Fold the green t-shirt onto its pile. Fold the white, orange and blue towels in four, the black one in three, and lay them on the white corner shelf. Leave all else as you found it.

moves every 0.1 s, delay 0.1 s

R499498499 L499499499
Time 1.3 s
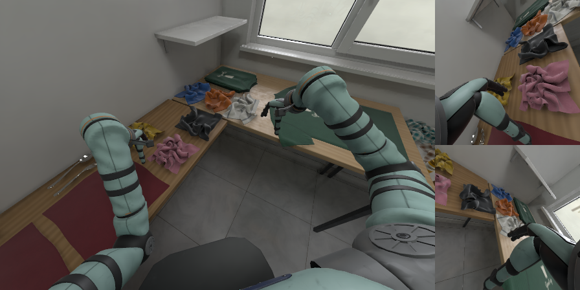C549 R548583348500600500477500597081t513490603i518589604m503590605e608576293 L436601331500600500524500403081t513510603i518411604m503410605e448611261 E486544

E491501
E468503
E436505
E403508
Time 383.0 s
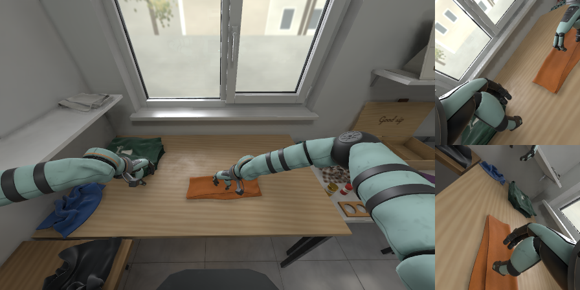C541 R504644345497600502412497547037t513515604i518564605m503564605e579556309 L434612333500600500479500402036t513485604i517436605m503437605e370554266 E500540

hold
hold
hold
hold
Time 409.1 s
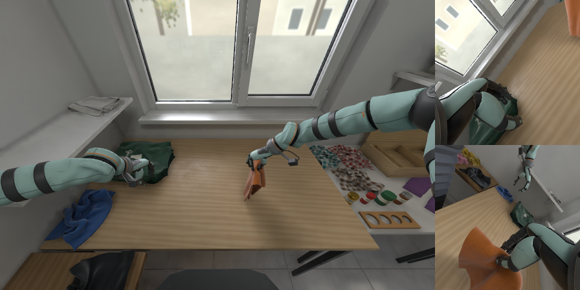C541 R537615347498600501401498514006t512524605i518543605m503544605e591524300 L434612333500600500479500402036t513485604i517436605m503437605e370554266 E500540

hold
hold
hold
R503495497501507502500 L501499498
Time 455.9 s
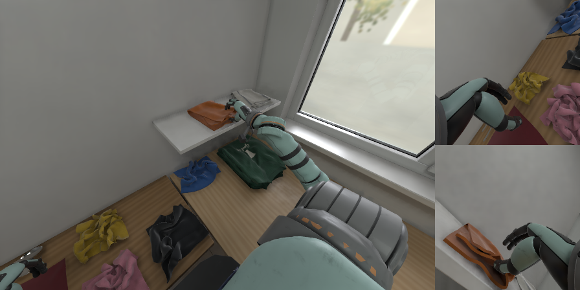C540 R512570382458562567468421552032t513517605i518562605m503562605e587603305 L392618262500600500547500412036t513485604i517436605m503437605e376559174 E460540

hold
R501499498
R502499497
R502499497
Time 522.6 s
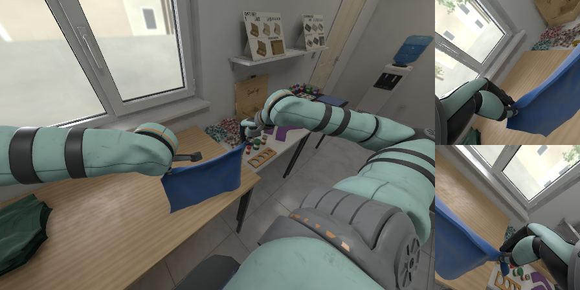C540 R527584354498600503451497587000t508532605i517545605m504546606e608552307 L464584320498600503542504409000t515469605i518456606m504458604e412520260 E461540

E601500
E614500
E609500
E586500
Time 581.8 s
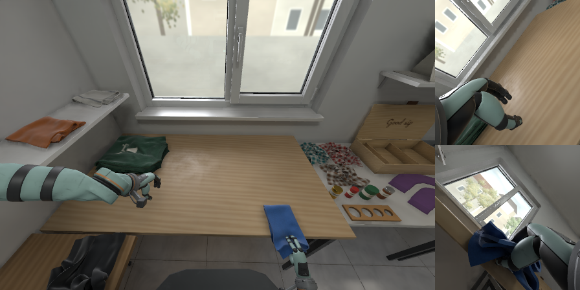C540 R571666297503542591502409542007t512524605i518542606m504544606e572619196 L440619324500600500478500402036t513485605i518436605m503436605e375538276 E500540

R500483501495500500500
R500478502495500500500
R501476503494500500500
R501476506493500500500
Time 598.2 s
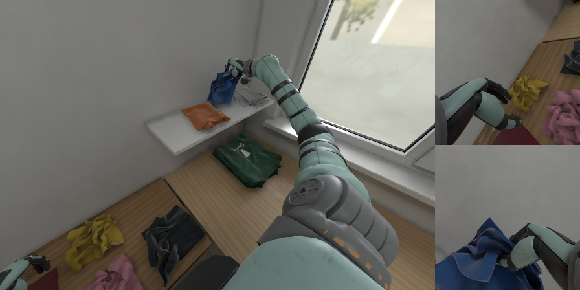C540 R510548424454573551451431554006t515523605i518542605m504542605e576568336 L393619264500600500546500411036t513485605i518436605m503436605e374538185 E460540

R514513482503499502500
R515512482503499502500
R514513483503500503500
R513514484503500503500
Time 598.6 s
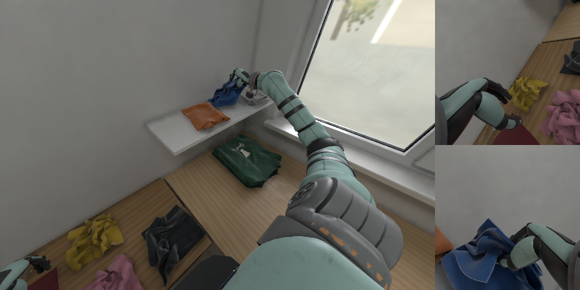C540 R516555418451568554454427551006t515524605i518542605m504542605e584576329 L393619264500600500546500411036t513485605i518436605m503436605e374538185 E460540

R513515484503499502500
R513517484502499502500
R512517485502500503500
R510516487503500502500
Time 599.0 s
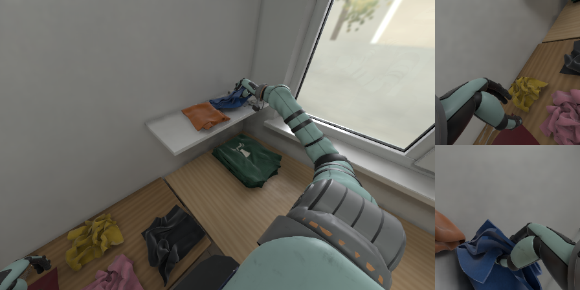C540 R522562411449564557457423548006t515524605i519542606m504542605e589585321 L393619264500600500546500411036t513485605i518436605m503436605e374538185 E460540

R508514490502500502500
R506511493501500502500
R504508494
R502504496
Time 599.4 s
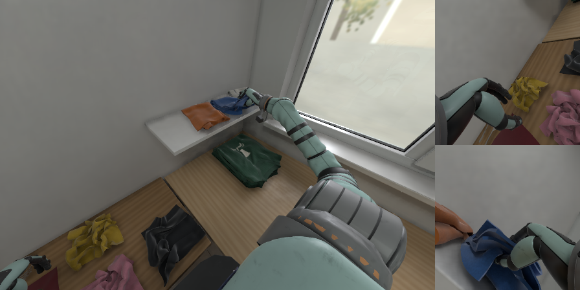C540 R525569407447561559460421546006t515524605i519542606m504542605e590592314 L393619264500600500546500411036t513485605i518436605m503436605e374538185 E460540

hold
hold
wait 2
R500498498501500500500
R499498499
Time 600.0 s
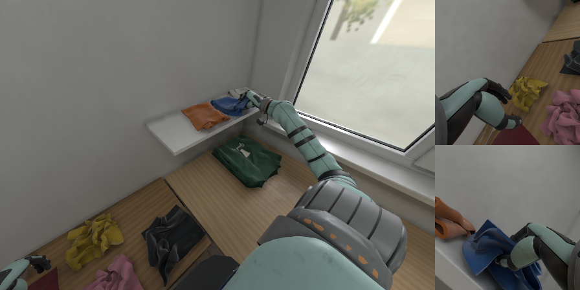C540 R526571407447561559460420545006t515524605i519542606m504542605e591593313 L393619264500600500546500411036t513485605i518436605m503436605e374538185 E460540

R498499501500500499500
R496500503499500499500
R494501505498500499500
R493501506498500498500
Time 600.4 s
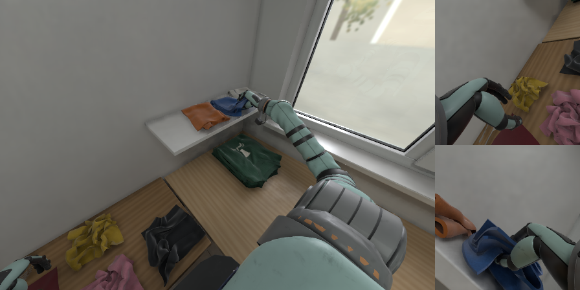C540 R524572408447562559459421546006t515524605i519542606m504542605e590592314 L393619264500600500546500411036t513485605i518436605m503436605e374538185 E460540

R493502507498500497500
R493501507498500497500
R493500507497500498500
R493500506497500498500
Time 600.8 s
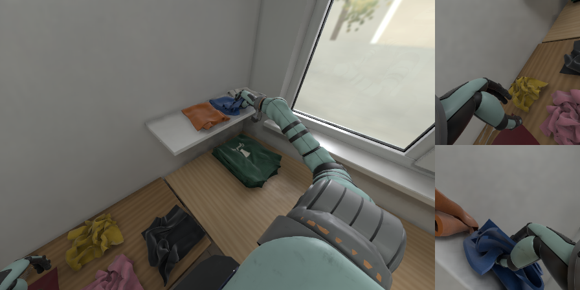C540 R521573412450566556456425549006t515524605i519542606m504542605e588590318 L393619264500600500546500411036t513485605i518436605m503436605e374538185 E460540

R495500505
R497499502499500499500
R499498500
hold
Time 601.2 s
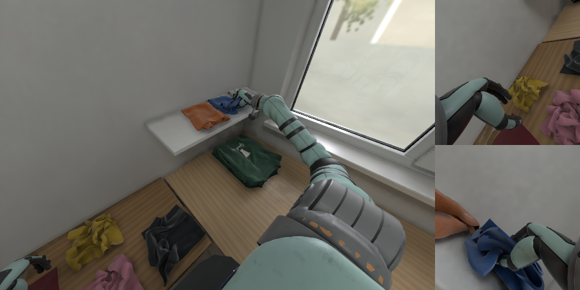C540 R519573414451568554455427551006t515524605i518542606m504542605e586588321 L393619264500600500546500411036t513485605i518436605m503436605e374538185 E460540

R500499499
hold
R501499497501500500500
R504499495502500501500
R506499493
R507500492501500501500
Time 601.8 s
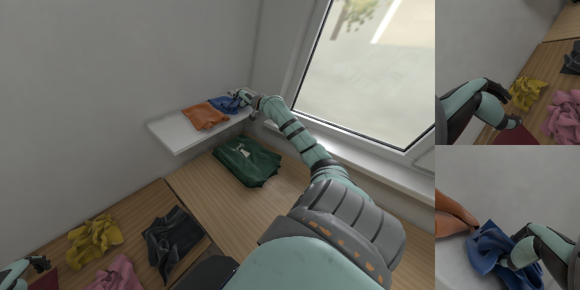C540 R520574413451567555455426550006t515524605i518542606m504542605e587589320 L393619264500600500546500411036t513485605i518436605m503436605e374538185 E460540

R506500492502500502500e501509492
R504500494502499502500
R502498496
hold
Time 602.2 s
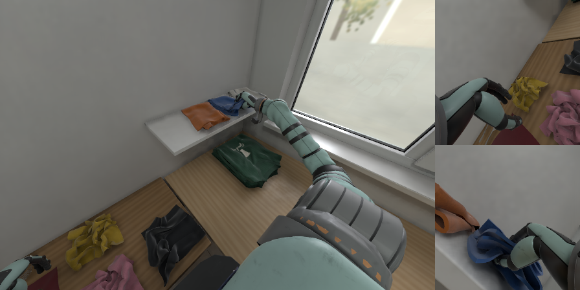C540 R522574410449565557457424548006t515524605i519542606m504542605e588592317 L393619264500600500546500411036t513485605i518436605m503436605e374538185 E460540

hold
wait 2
Rm500494497
R499497499t499516495i499494497m499501499
R499496500t498501499i500512502m499514501
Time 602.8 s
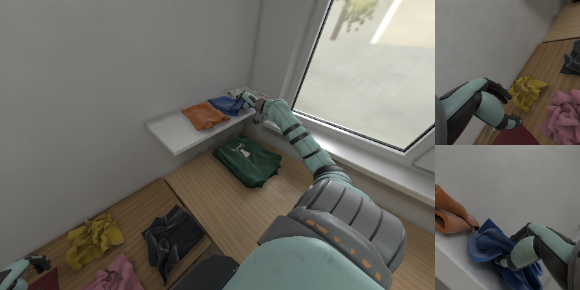C540 R523574410449565556457424548006t515524605i519542606m504542605e588591316 L393619264500600500546500411036t513485605i518436605m503436605e374538185 E460540

R499496500t497490499i500520500m499521500
R500496499t497487499i499520499
R501495498t498487499i499515497m500512499
R501495497t499495500i499507499m500505500
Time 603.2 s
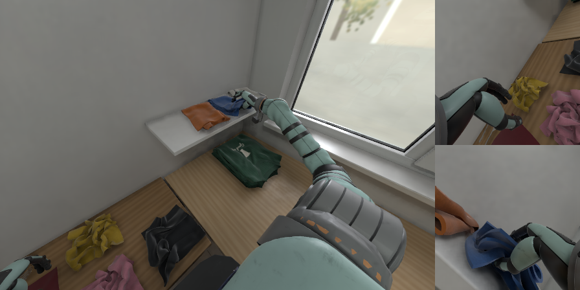C540 R522573411449565556457424548030t513517604i519560606m503560605e588591317 L393619264500600500546500411036t513485605i518436605m503436605e374538185 E460540

R502496496t500499500i500502500
R504496494
R505497493i500499500
R507498492t500501500
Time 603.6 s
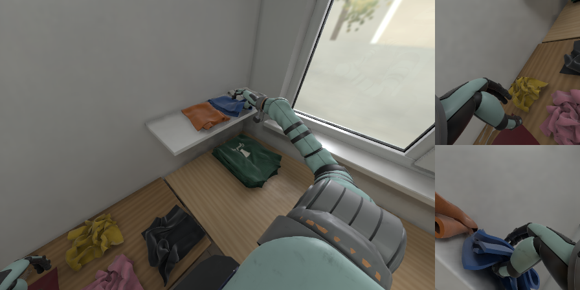C540 R523572409449565556457424548041t512512604i518567605m503566605e589590316 L393619264500600500546500411036t513485605i518436605m503436605e374538185 E460540

R508498490
R509498488
R510498487
R511499487
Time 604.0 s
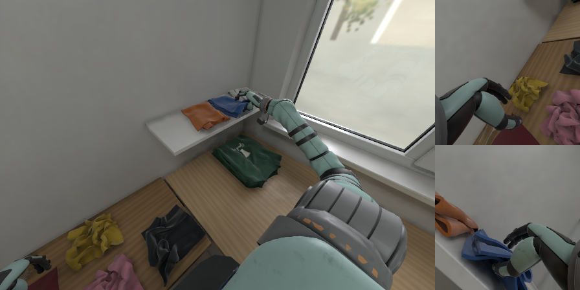C540 R527572406449565557457424548040t512513604i518566605m503566605e592591313 L393619264500600500546500411036t513485605i518436605m503436605e374538185 E460540

R512498486
R513498485
R513497485499500499500
R513496484497500498500
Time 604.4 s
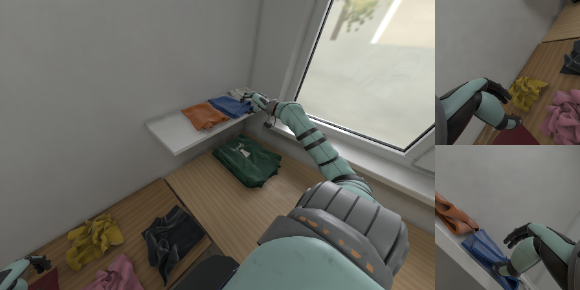C540 R532572400449565557457424548040t512513604i518566605m503566605e596591307 L393619264500600500546500411036t513485605i518436605m503436605e374538185 E460540

R513495484497500497500
R511493486496500496500
R508492488495501496500
R508489485493502494500
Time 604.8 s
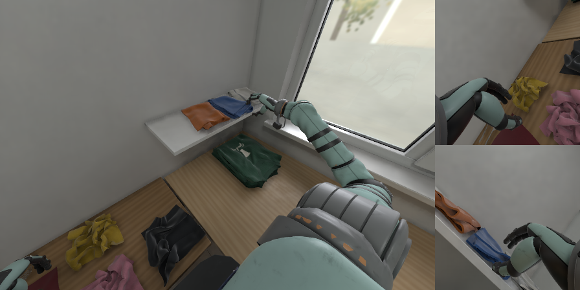C540 R537570393452570553454428552040t512513604i518566605m503566605e602587302 L393619264500600500546500411036t513485605i518436605m503436605e374538185 E460540

R508486482490502491500
R506487481489502491500
R504489482489503491500
R500491482489503491500
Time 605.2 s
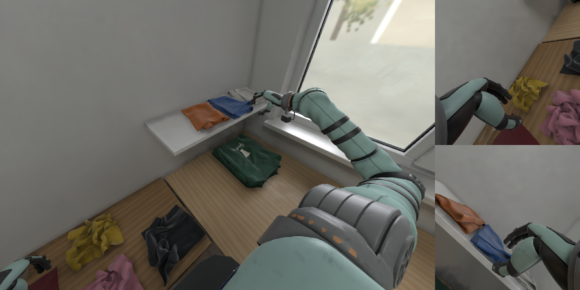C540 R541566386462581544448442563040t512513604i518566605m503566605e609575299 L393619264500600500546500411036t513485605i518436605m503436605e373538185 E460540

R498492483490503491500
R496494486492502493500
R496496490493501495500
R498497494496501497500
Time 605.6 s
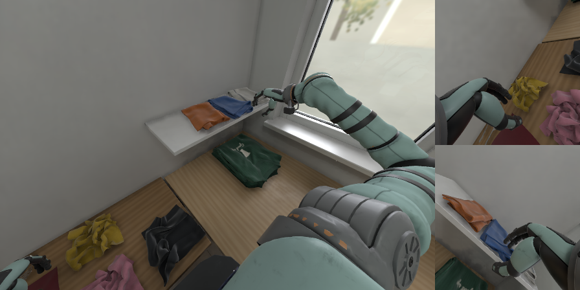C540 R541564379475591533445459573040t512513604i518566605m503566605e612562299 L393619264500600500546500411036t513485605i518436605m503436605e374538185 E460540

hold
hold
hold
hold
R500498500
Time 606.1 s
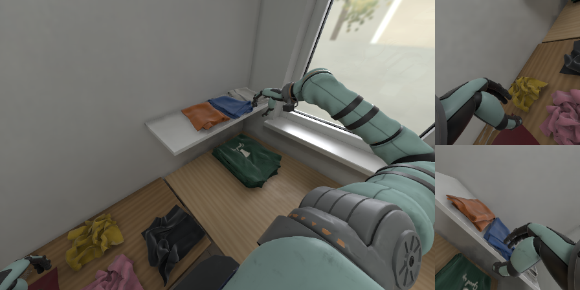C540 R541564378478593530445463574040t512513604i518566605m503566605e612560300 L393619264500600500546500411036t513485605i518436605m503436605e373538185 E460540

hold
hold
R499498499
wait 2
R497495505499500499500t500495500i500505500m500505500
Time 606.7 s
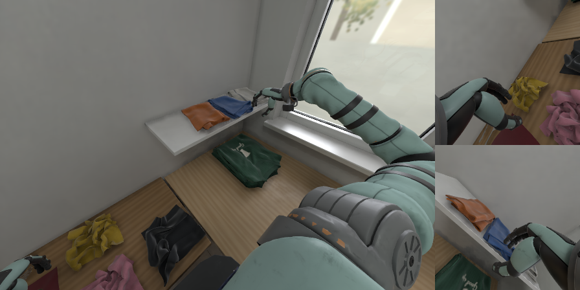C540 R540564378478593530445463574040t512513604i518566605m503566605e611560300 L393619264500600500546500411036t513485605i518436605m503436605e374538185 E460540

R494491512497500498500
R490489520495500497500
R487488526495501496500i500501500
R487490529495502495500
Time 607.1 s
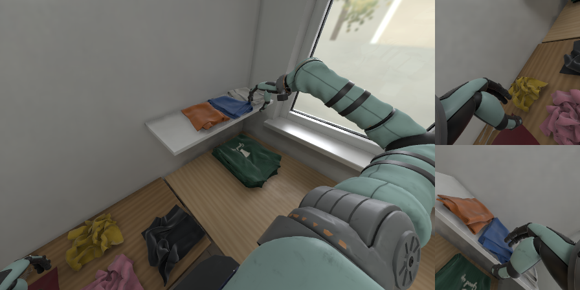C540 R537561385481595524443469576049t512509604i518571605m503570605e608552306 L393619264500600500546500411036t513485605i518436605m503436605e373538185 E460540

R487494529494501495500
R487497529495501496500
R488498530497502497500
R489500530497502497500
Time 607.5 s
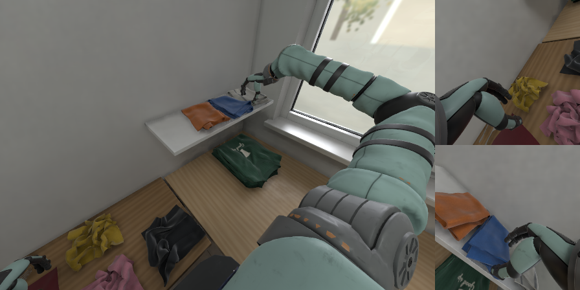C540 R532559398488598516443480580049t512508604i518570605m503570605e599535317 L393619264500600500546500411036t513485605i518436605m503436605e374538185 E460540

R490502529497502497500
R492507527496502496500
R493512523494501495500
R495515514495501496500
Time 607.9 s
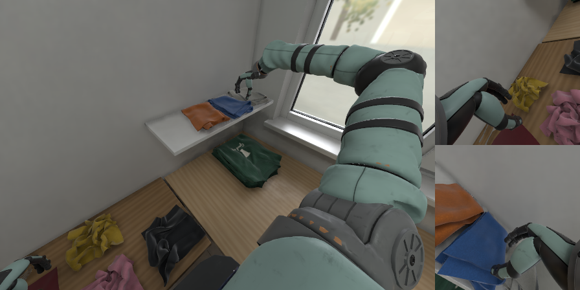C540 R528562411494599508444490582050t512508604i518570605m503570605e582519324 L393619264500600500546500411036t513485605i518436605m503436605e374538185 E460540

R498515506498501498500
R500510501499500499500
R501505499
R501505498
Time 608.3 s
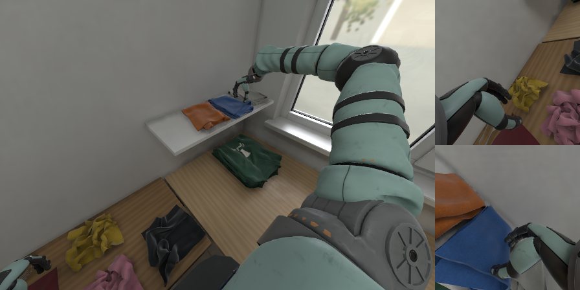C540 R527568414497600504444495583050t512508604i518570605m503570605e573518327 L393619264500600500546500411036t513485605i518436605m503436605e374538185 E460540

R500506498
R500507499
R500508499
R500508498
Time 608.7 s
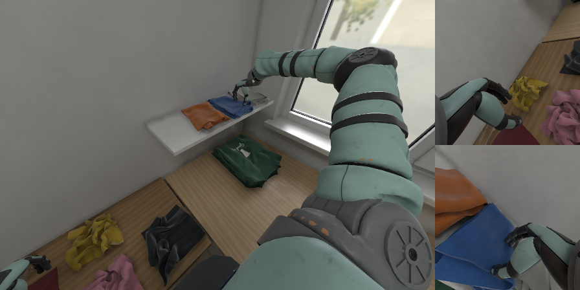C540 R527572414497600504444495583050t512508604i518570605m503570605e573519328 L393619264500600500546500411036t513485605i518436605m503436605e374538185 E460540

R500507498
R501505498
R501503498
hold
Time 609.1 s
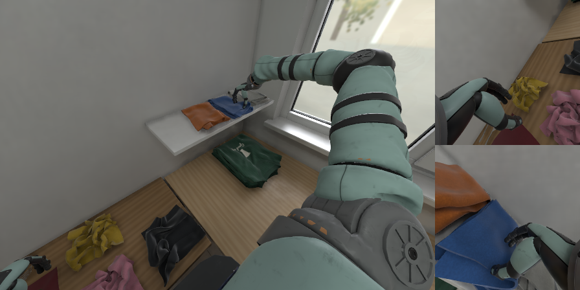C540 R527575414497600504444495583049t512508604i518570605m503570605e573519328 L393619264500600500546500411036t513485605i518436605m503436605e374538185 E460540

hold
hold
R500499500t501499501
R498499502
R497499503
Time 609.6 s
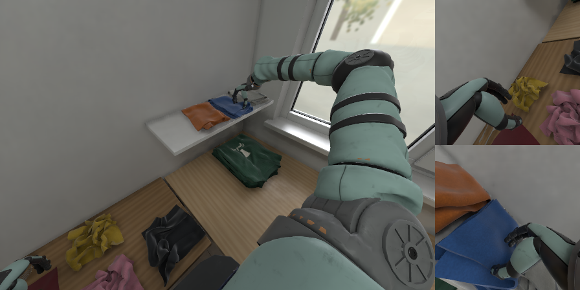C540 R527575414497600504444495583050t513508605i518570605m503570605e573520329 L393619264500600500546500411036t513485605i518436605m503436605e374538185 E460540

R496500504
R496500505m500501500
R495499505t500504500i500496500m500498500
R496499506t501512499i500491500m500496500
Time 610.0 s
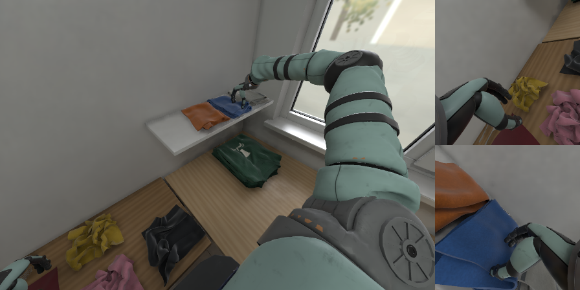C540 R525575417497600503444496583051t513506605i518570605m503570605e569520331 L393619264500600500546500411036t513485605i518436605m503436605e374538185 E460540

R496500505t501520497i500487498m500493499
R497499504t501516498m500494499
Rt500509499i500493499m500494500
R499499500t500502500m500495500
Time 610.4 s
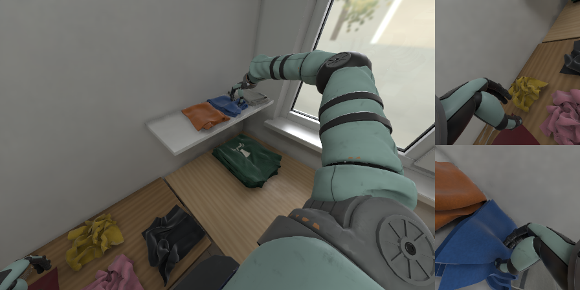C540 R524575419497600504444495583027t513521603i518559604m503563604e566521332 L393619264500600500546500411036t513485605i518436605m503436605e374538185 E460540

R500499500t500501500
Rt500499500i500498500m500497500
hold
Ri500500501
R499499500t500497501i500504501m500503501
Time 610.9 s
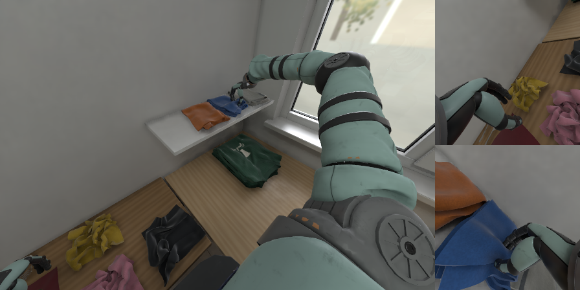C540 R523575419497600504444495583026t513519604i518557604m503559605e566521332 L393619264500600500546500411036t513485605i518436605m503436605e374538185 E460540

R498499501t500491501i500511501m500509501
R498499503t500488500i500515500m500513500
R498499503t500489500i500513500m500512500
R498499502t500491500i500510500m500509500
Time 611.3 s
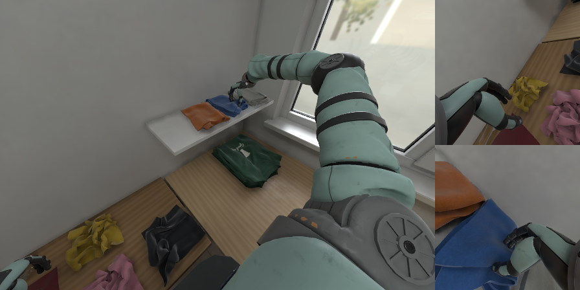C540 R523575420497600504444495583045t513511604i518568605m503569605e564521333 L393619264500600500546500411036t513485605i518436605m503436605e374538185 E460540

R498499502t500493500i500507500
R499498501m500504500
R500496499m500502500
R500492499t501506500i500497500m500499500
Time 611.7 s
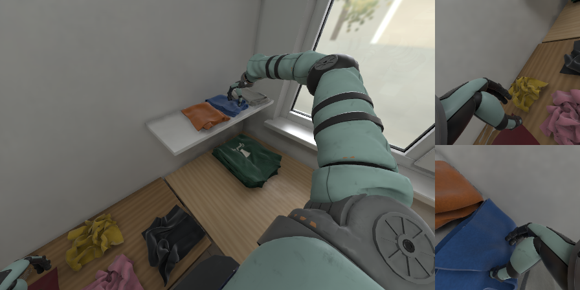C540 R522575421497600504444495583059t512504605i518576605m503575605e562522333 L393619264500600500546500411036t513485605i518436605m503436605e374538185 E460540

R501488499t501515499i499491500m500494499
R501483497502500501500t501522498i499486500m500492499
R501482496503500502500t500497500i500501500m500499500
R501487497i500505500
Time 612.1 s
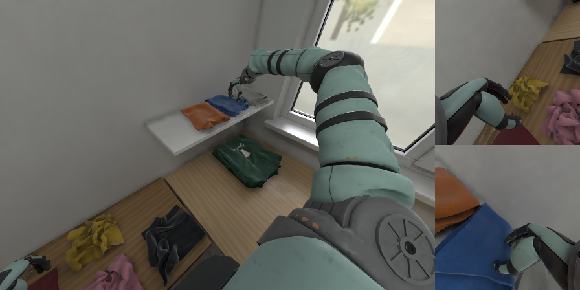C540 R522570421496600506444493583036t513519604i517566606m503570604e563520332 L393619264500600500546500411036t513485605i518436605m503436605e374538185 E460540

R500494498501500501500
hold
hold
R503494492501500500500
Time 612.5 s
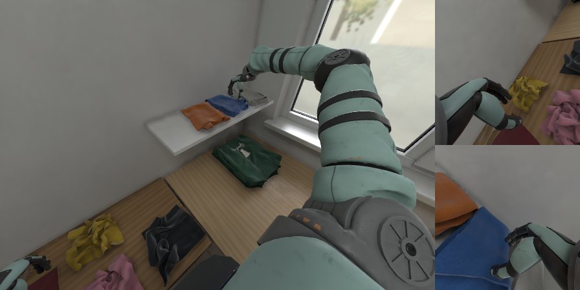C540 R522568421495600507444491583053t513507605i517572606m503572605e564520332 L393619264500600500546500411036t513485605i518436605m503436605e374538185 E460540

R507489484502500501500
R510486476504499503500
R513484469505499503500
R515485461505498504500
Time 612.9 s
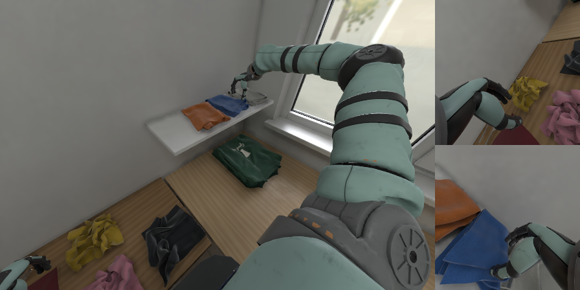C540 R525564414492599512444486582053t513507604i517573605m503572605e574517327 L393619264500600500546500411036t513485605i518436605m503436605e374538185 E460540

R513490455504497505500
R510497453503497503500
R510502455
R510507456499499499500
